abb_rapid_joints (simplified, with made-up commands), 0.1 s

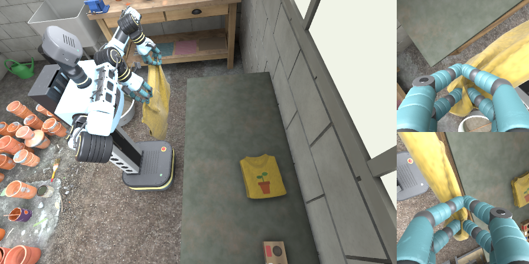R joints 128 35 -78 116 117 -103 102, 342 -78 1190, 29 0 -96, 92 -28 28, 0, tips 18 -4 131, 19 5 133, -19 7 130, -19 -9 131. L joints 123 65 -78 133 114 -104 126, 337 205 1144, 29 0 -96, -56 -81 -17, 0, tips 19 3 130, 19 -5 132, -19 -6 130, -19 12 131. Torso joints 669. Base. Camera 637 -617 1805, -10 50 -86, 99 1 -11
T_ROB_R: MoveAbsJ [128.2,34.6,-78.2,115.8,116.8,-103.0,102.4], v10, fine, tool0;
T_ROB_R: g_MoveTo 0.0;
T_ROB_R: Set_thumb [18.3,-3.8,130.7];
T_ROB_R: Set_index [18.6,4.9,132.8];
T_ROB_R: Set_middle [-18.6,6.5,129.5];
T_ROB_R: Set_ring [-18.6,-9.5,130.5];
T_ROB_L: MoveAbsJ [123.0,65.2,-77.8,133.1,113.8,-104.4,125.5], v10, fine, tool0;
T_ROB_L: g_MoveTo 0.0;
T_ROB_L: Set_thumb [18.6,3.3,130.5];
T_ROB_L: Set_index [18.6,-5.4,132.4];
T_ROB_L: Set_middle [-18.6,-5.5,129.9];
T_ROB_L: Set_ring [-18.6,11.8,130.5];
Set_torso [669.2];
Set_base [0.0,0.0,0.0];

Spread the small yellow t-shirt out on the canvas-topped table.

T_ROB_R: MoveAbsJ [128.4,34.9,-80.2,115.6,117.3,-101.8,101.5], v80, fine, tool0;
T_ROB_R: Set_thumb [18.4,25.4,109.7];
T_ROB_R: Set_index [18.6,-38.2,94.4];
T_ROB_R: Set_middle [-18.6,-30.3,99.5];
T_ROB_R: Set_ring [-18.6,29.9,99.8];
T_ROB_L: MoveAbsJ [122.1,65.1,-78.6,133.0,113.4,-104.0,125.3], v40, fine, tool0;
T_ROB_L: Set_thumb [18.6,-23.8,110.4];
T_ROB_L: Set_index [18.6,36.6,95.0];
T_ROB_L: Set_middle [-18.6,31.7,98.8];
T_ROB_L: Set_ring [-18.6,-28.3,101.1];
